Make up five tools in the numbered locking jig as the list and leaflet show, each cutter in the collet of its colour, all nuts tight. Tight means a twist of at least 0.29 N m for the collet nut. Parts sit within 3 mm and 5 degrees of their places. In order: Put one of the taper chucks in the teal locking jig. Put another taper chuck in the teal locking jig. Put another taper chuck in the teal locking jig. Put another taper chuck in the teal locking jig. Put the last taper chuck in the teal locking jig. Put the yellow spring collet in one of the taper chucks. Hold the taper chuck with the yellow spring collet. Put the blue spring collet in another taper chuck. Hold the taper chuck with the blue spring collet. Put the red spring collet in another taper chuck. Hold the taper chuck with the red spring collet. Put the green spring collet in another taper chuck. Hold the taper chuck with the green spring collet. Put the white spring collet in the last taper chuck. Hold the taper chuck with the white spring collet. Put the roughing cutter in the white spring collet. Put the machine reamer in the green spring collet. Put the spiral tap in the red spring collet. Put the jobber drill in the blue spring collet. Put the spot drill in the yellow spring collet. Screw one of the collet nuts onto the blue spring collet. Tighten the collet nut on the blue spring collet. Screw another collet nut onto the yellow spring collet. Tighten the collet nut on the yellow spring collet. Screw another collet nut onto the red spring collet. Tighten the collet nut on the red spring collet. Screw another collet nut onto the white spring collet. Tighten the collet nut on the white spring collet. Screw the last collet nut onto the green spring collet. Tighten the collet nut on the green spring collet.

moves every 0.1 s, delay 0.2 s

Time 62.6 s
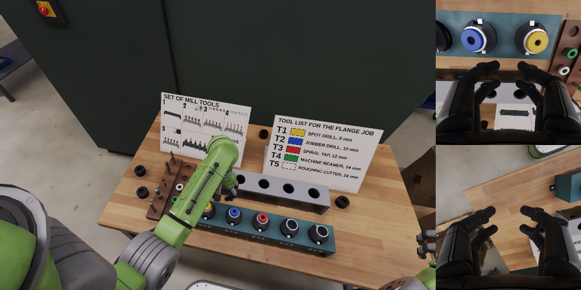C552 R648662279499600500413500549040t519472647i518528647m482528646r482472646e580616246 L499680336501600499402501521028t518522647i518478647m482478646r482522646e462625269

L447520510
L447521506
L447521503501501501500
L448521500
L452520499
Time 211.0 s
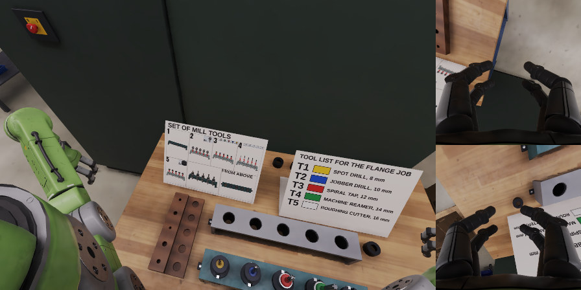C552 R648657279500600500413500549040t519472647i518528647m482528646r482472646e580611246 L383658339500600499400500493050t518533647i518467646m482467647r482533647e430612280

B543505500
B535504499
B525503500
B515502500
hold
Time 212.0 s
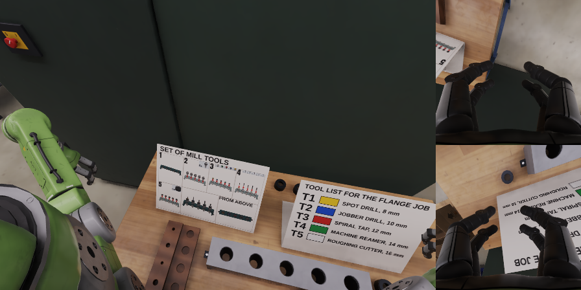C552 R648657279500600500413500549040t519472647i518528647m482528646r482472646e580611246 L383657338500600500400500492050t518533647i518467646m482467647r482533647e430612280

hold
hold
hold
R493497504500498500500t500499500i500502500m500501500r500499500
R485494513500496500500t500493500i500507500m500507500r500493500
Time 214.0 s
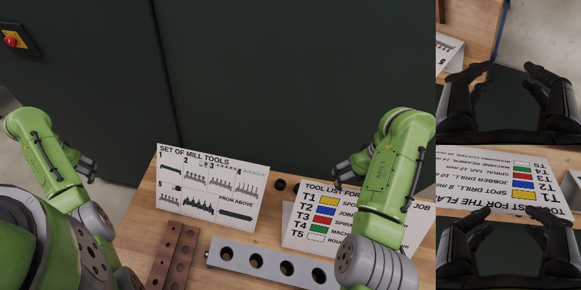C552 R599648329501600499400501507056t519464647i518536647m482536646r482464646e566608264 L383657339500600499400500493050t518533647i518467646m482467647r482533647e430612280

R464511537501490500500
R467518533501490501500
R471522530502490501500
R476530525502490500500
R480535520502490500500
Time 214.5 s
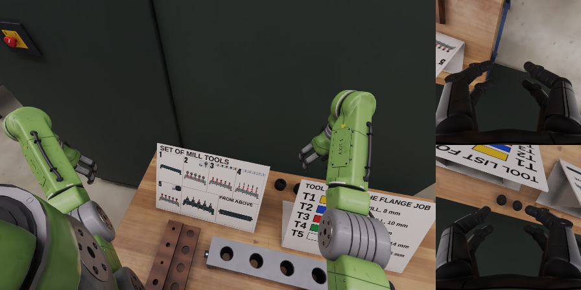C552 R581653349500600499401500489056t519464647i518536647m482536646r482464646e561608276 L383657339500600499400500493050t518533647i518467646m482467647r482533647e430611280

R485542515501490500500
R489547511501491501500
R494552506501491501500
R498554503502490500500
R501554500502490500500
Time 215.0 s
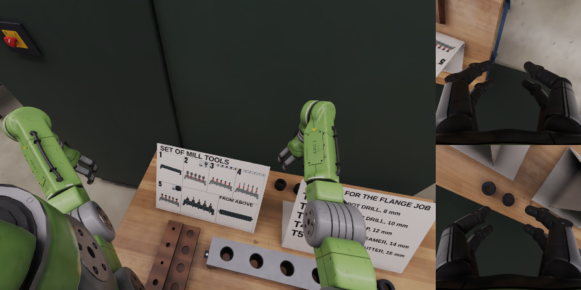C552 R570672359500600499404500472056t519464647i518536647m482536646r482464646e558615284 L383657338500600500400500493050t518533647i518467646m482467647r482533647e430611280

R502550499502491500500
R502540498502492500500
R502527498502494500500
R502514498
hold
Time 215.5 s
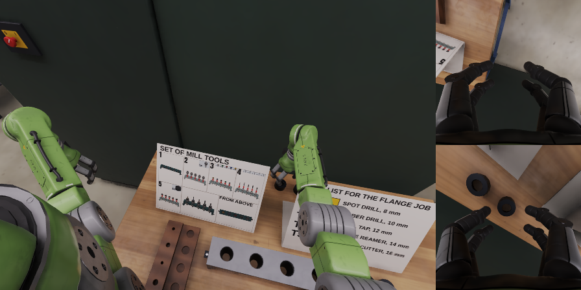C552 R569697360500600499410500456056t519464647i518536647m482536646r482464646e557621285 L383657338500600500400500493050t518533647i518467646m482467647r482533647e430611280

hold
hold
hold
hold
R502500499
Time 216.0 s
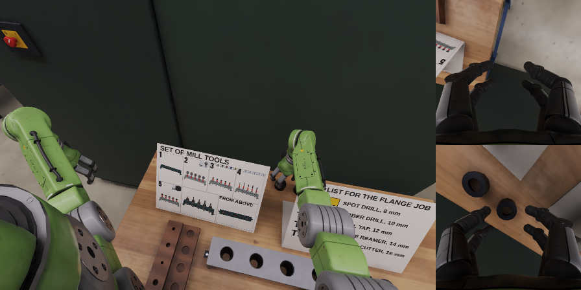C552 R569701360500600501411500454056t519464647i518536647m482536646r482464646e558622285 L383657338500600499400500493050t518533647i518467646m482467647r482533647e430611280

hold
R502499498
R501499498
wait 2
R500507501t500501500i500498500m500499500r500501500
R500515504499500500500t500506499i500492499m500492499r500508499
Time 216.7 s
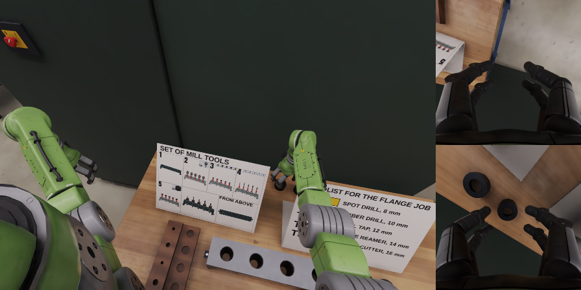C552 R570701360500600501411500454056t519464647i518536647m482536646r482464646e558622285 L383657338500600499400500493050t518533647i518467646m482467647r482533647e430611280

R500524503t500502500i500498500m500498500r500502500
R501527501t500504499i500494499m500494499r500506499
R501526498t500499501i500502501m500501501r500499501e503491513
R501519499t500502501i500498501m500498501r500502501e503489512
R500510498t500507501i500493501m500494501r500506501
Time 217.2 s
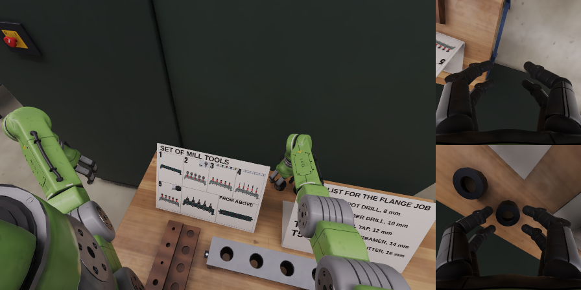C552 R570710361500600499411500454048t519467646i518531646m482532646r482468646e558620290 L383657338500600499400500493050t518533647i518467646m482467647r482533647e430611280

R500503498501499500500t500512500i500487500m500488500r500512500
R501499499t500512500m500488500r500512500
Rt500507497i500490496m500490497r500510497
Rt499515493i500478490m500478491r500521491
Rt499521490i500468484m500467484r500531485
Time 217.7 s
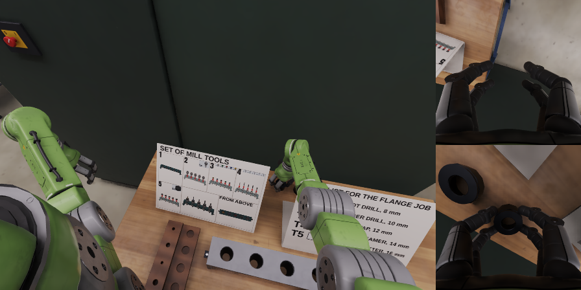C552 R570715362500600500412500453033t519476648i518524648m482525647r482475647e559618293 L383657338500600500400500493050t518533647i518467646m482467647r482533647e430611280

R500497499t499522491i500468485m500468485r500532485
R500489499
R500479498r500532485
R501466498e499504487
R501455498e499503488
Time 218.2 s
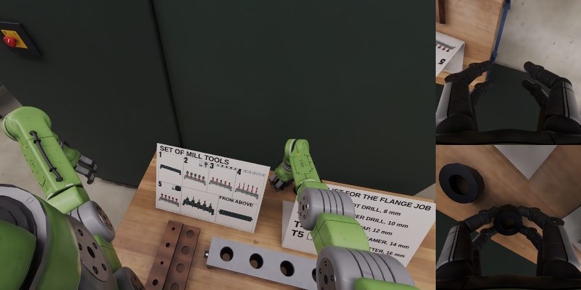C552 R570714361500600500412500453028t519477646i518521646m482523646r482477646e559618292 L383657338500600499400500493050t518533647i518467646m482467647r482533647e430611279

R501448499
R500447499
R500446499
R501445499499500501500
R501445500
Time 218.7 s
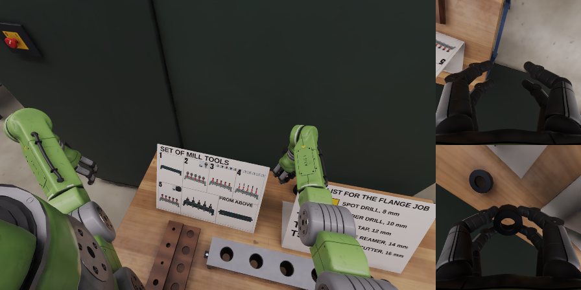C552 R570694362500600501412501453028t519478646i518521646m482523646r482477646e558621285 L383658338500600500400500492050t518533647i518467646m482467647r482533647e430612280

R501445500
R500445499
R501445499
R501447499
R501451500
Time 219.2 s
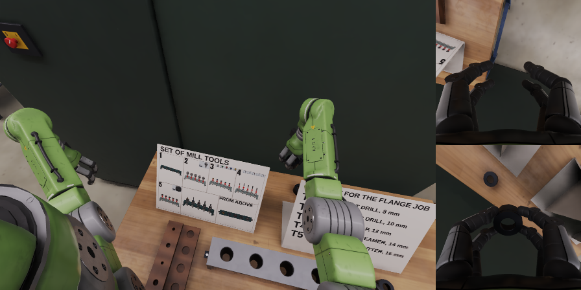C552 R570666362500600501412500453028t519478646i518521646m482523646r482477646e558613285 L383658338500600499400500493050t518533647i518467646m482467647r482533647e430612280

R501461500
R501473499
R501486498
R501494499
hold
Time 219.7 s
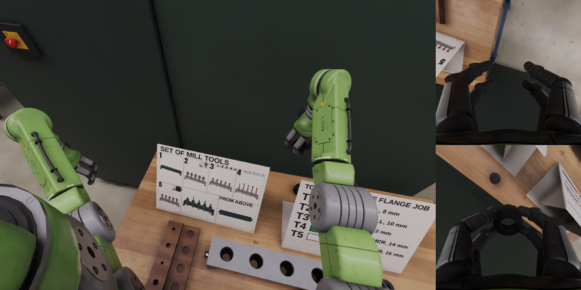C552 R570645362500600500412500453028t519478646i518521646m482522645r482477646e558601287 L383658338500600499400500492050t518533647i518467646m482467647r482533647e430612280

hold
hold
B497496500
B493489500
B487480500
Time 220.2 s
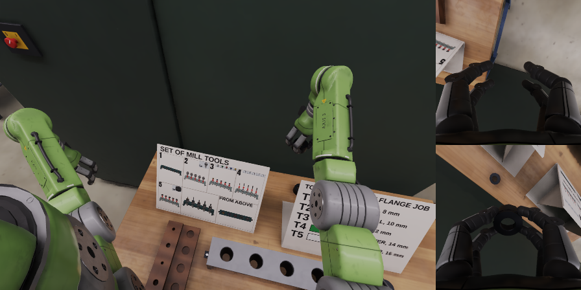C552 R570644362500600500412500453028t519478646i518521646m482522645r482477646e558600288 L383658338500600499400500493050t518533647i518467646m482467647r482533647e430612280

B482473500
B477465500
B472458500
B469452500
B465447500
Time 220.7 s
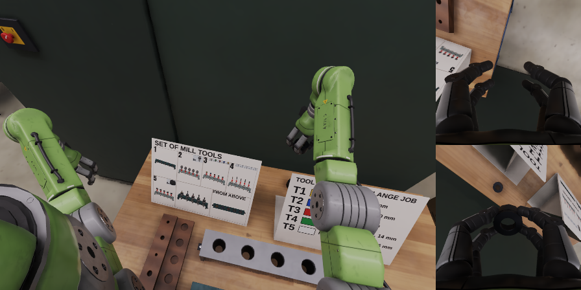C552 R571644361500600499412500453028t519478646i518521646m482522645r482477646e560600286 L384658337500600499400500493050t518533647i518467646m482467647r482533647e432612278

B463443500
B461441500
B460439499
B459439499
Ri501470486 B460439500
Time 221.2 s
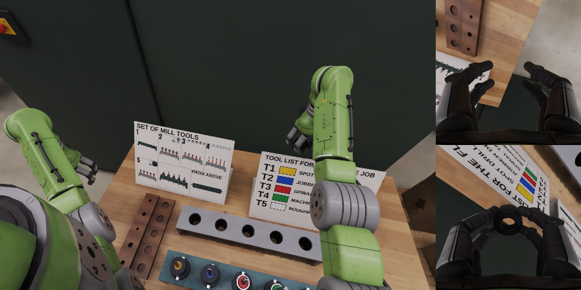C552 R570644361500600500412500453028t519478646i518521646m482522645r482477646e559600287 L383658338500600499400500493050t518533647i518467646m482467647r482533647e431612279

B461441500
B464444500
B466448500
B469453500
B473459500
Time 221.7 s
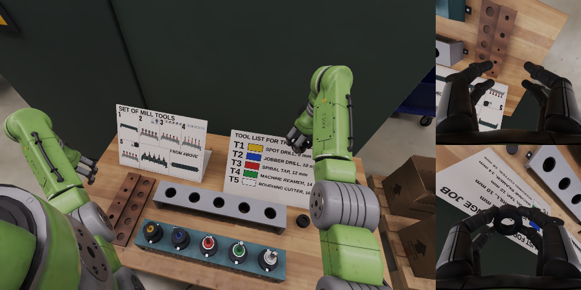C552 R570644362500600500412500453028t519478646i518521646m482522645r482477646e558600289 L383658339500600500400500492050t518533647i518467646m482467647r482533647e430612281

B478466500
B483474500
B488482500
B493490500
hold
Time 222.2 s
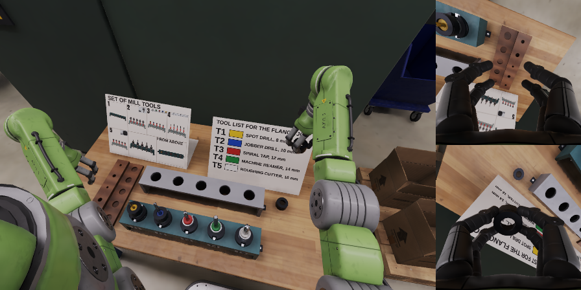C552 R569644362499600500412499453028t519478646i518521646m482522645r482477646e557600289 L383657339500600500400500492050t518533647i518467646m482467647r482533647e429612281

hold
hold
hold
hold
hold
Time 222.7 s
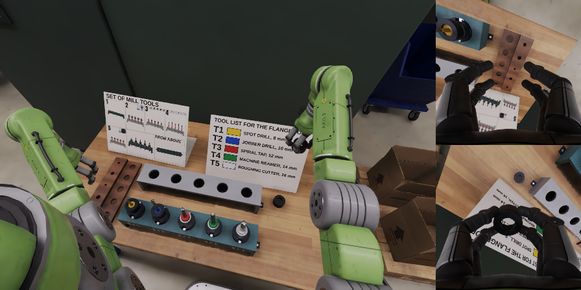C552 R570644362500600500412500453028t519478646i518521646m482522645r482477646e559600287 L383658338500600499400500493050t518533647i518467646m482467647r482533647e431612279

hold
Ri501470487m501469486r501532485
hold
hold
R493499495500492500500
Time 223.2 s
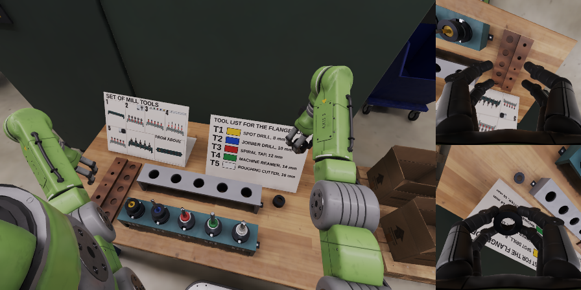C552 R570644362500600500412500453028t519478646i518521646m482522645r482477646e558600288 L383658338500600500400500492050t518533647i518467646m482467647r482533647e430612280

R485500490500482500500
R473502484501471500500
R465503480501464500500
R458504478500460500500
R455505477499458500500
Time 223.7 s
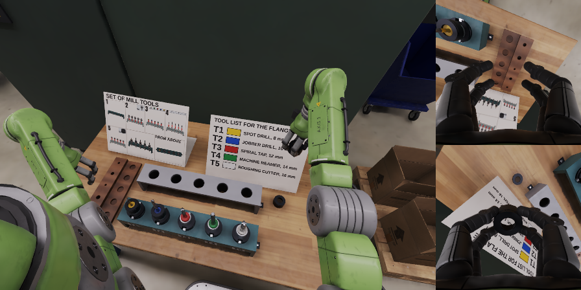C552 R564645359500600500424500435028t519478646i518521646m482522645r482477646e555601284 L383658338500600499400500493050t518533647i518467646m482467647r482533647e430612279

R454506477499458500500
R455506477500459500500
R456505476500459500500
R456505476499459500500
R455505476499459501500i501470487m501469486r501532485e486506486 Le500499501
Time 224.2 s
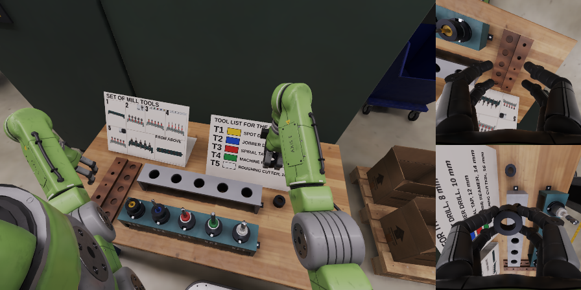C552 R541647348501600501487501401028t519478646i518521646m482522645r482477646e546603273 L383658339500600499400500492050t518533647i518467646m482467647r482533647e431612280

R454506476499459501500i501470487m501469486r501532485e486510488 Le500498501
R455506476499459501500i501470487m501469486r501532485e487510489 Le500498501
R455505477500459500500i501470487m501469486r501532485
R455505477500459501500i501470487m501469486r501532485
R455505476500459501500i501470487m501469486r501532485
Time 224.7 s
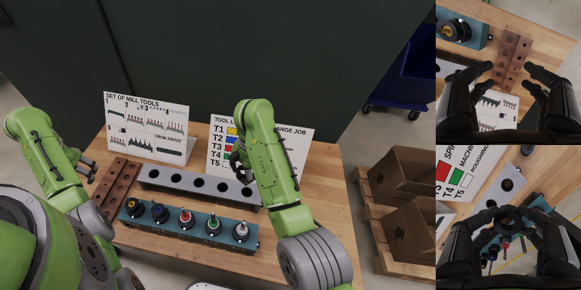C552 R518650337501600500557500418028t519478646i518521646m482522645r482477646e539606265 L383657339500600499400500493050t518533647i518467646m482467647r482533647e431610280

R456505476499459501500i501470487m501469486r501532485
R456505476500459500500i501470487m501469486r501532485
R455505477500459501500i502470487m501469486r501532484
R455505477500458501500i502470487m502469486r501532484
R457505478500458501500i502470487m502469486r502532485
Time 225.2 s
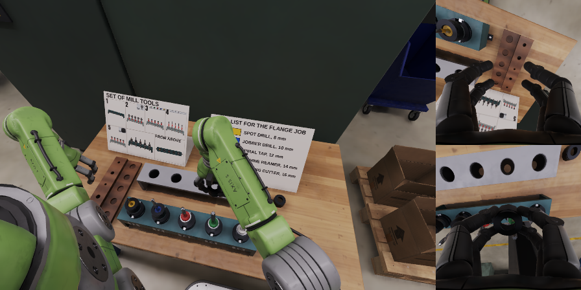C552 R494653326501600500597499478028t520478646i518521646m482522645r482477646e532605260 L383657339500600499400500493050t518533647i518467646m482467647r482533647e431610280

R461504479500461501500i502470487m502469486r502532485
R470503483500468501500i502470487m502469486r502532485
R480501488500476501500i502470487m502469486r502532485
R491500494500487501500i502470487m502469486r502532485
Ri502470487m502469486r502532485
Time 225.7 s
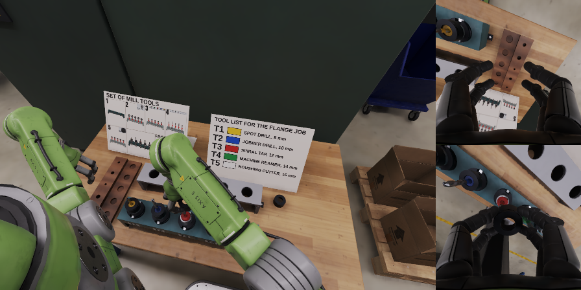C552 R473656315501600500589499546028t520478646i518522646m482522645r482477646e525604258 L383657339500600499400500492050t518533647i518467646m482467647r482533647e431610280

Ri502470487m502469486r502532485
Ri502470487m502469486r502532485
R501500499500500500500i502470487m502469486r502532485
R501506499500498500500i502470487m502469486r502532485
R501515499500496500500i502470487m502469486r502532485
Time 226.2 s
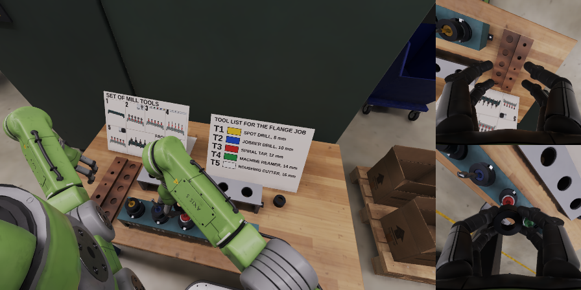C552 R470656314500600500583500556028t520478646i518522646m482522645r482477646e523604258 L383657339500600499400500493050t518533647i518467646m482467647r482533647e431610280

R501525499500493500500i502470488m502469486r502532485
R501531499500491500500i502470488m502469486r502532485
R501534499500490501500i502470487m502469486r502532485
R501533499500489501500i502470487m502469486r502532485
R501530498501489501500i502470487m502469486r502532485
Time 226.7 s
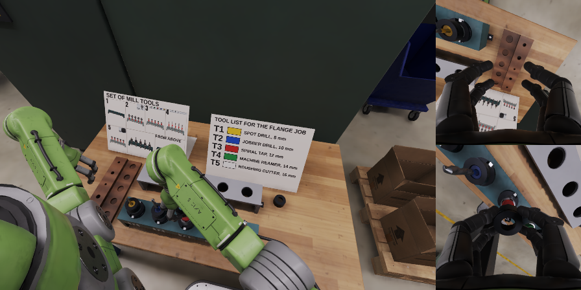C552 R471666315501600500578500563028t520478646i518522646m482522645r482477646e523608259 L383657339500600499400500492050t518533647i518467646m482467647r482533647e431610280

R501525498501490500500i502470487m502469486r502532485
R501519498500492500500i502470487m502469486r502532485
R501512499500494501500i502470487m502469486r502532485
R501506499i502470487m502469486r502532485
R501502499501499500500i502470487m502469486r502532485
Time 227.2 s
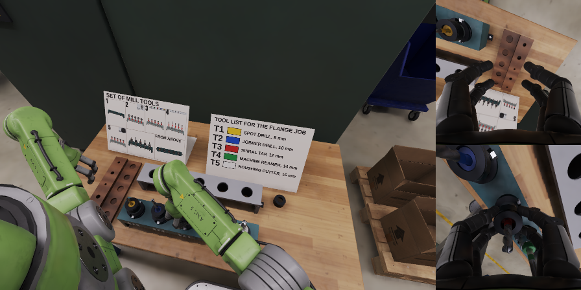C552 R470681314501600499565500576028t520478646i518522646m482522645r482477646e523613258 L383657339500600499400500493050t518533647i518467646m482467647r482533647e431610280

Ri502470487m502469486r502532485
Ri502470487m502469486r502532485
R501499499500500500500i502470487m502469486r502532485
Ri502470487m502469486r502532485
Ri502470487m502469486r502532485
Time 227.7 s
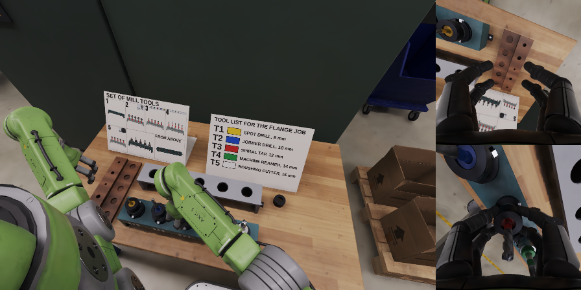C552 R470682315500600500563500577028t520478646i518522646m482522645r482477646e523614259 L383657339500600500400500493050t518533647i518467646m482467647r482533647e431610280

Ri502470487m502469486r502532485
Ri502470487m502469486r502532485
Ri503470487m502469486r502532485
Ri503470487m502469486r502532485
Ri503470487m503469486r503532485
Ri503470487m503469486r503532485
R501500499500514500500t498518493i503473489m503472488r503529487
R501501499500537500500t498516494i503476491m503475490r503527489
R501502499500553500500t498515495i503477492m503476491r503525490
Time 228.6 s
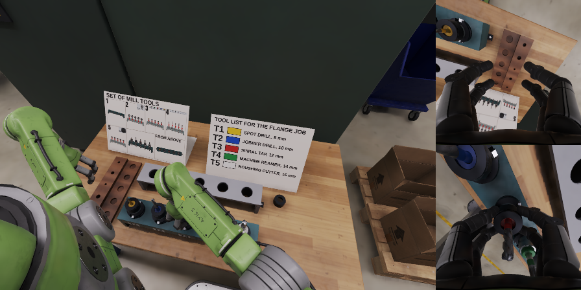C552 R470682315500600500563500577028t520478646i518522646m482522645r482477646e524614258 L383657339500600499400500493050t518533647i518467646m482467647r482533647e431610280

R501502499500558500500t498514495i503479492m503477491r503524490
R501502499499559500500i503479492m503478491r503523491
R501502499499560500500t498513495i503480493m503479492r503522491
R501502499500560500500i503480493m503479492r503522491
R501502499500559499500i503480493m503479492r503522491
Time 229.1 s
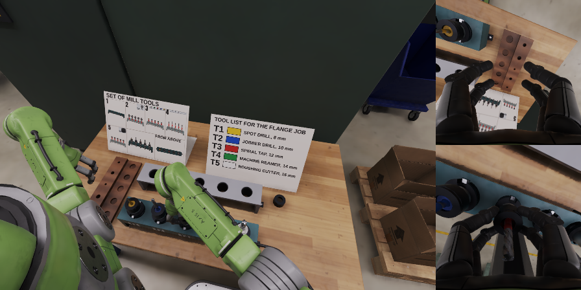C552 R470682315500600500600500504028t519478646i518522646m482523646r482477646e524618259 L383657339500600500400500493050t518533647i518467646m482467647r482533647e431610281

R501502499500559500500i503480493m503479492r503522492
R501502499500559500500i503480492m503478491r503523491
R501501499500560500500i503479492m503477491r503523491
R501501499500560500500t498514495i503479492m503477491r503523491
R501501500500560500500i503478492m503477491r503524490e499504501
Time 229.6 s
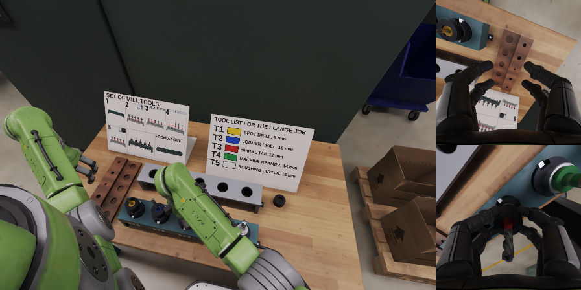C552 R470682315500600500554500416028t519478646i518522646m482523646r482477645e524622258 L383657339500600500400500493050t518533647i518467646m482467647r482533647e431610280

R501501500500559500500i503478492m503477491r503524490
R501501499500560500500i503478492m503477491r503524491
R501501499500560500500i503478492m503477491r503523491
R501501500500560500500i503478492m503477491r503523491
R502501500500560500500i503478492m503477491r503524491
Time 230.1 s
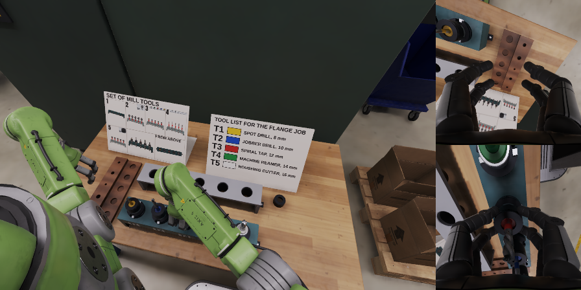C552 R470683315500600500454500411028t519478646i518522646m482523646r482477645e523625259 L383657339500600500400500493050t518533647i518467646m482467647r482533647e431611280

R502501500500559500500i503478492m503477491r503523491
R502501500500559500500i503478492m503476491r503523491
R502501500500559500500i503478492m503477491r503523491
R502501500500560500500t499514495i503479492m503478491r503522491
R502501499500560499500t499507498i501490497m501489497r501511497
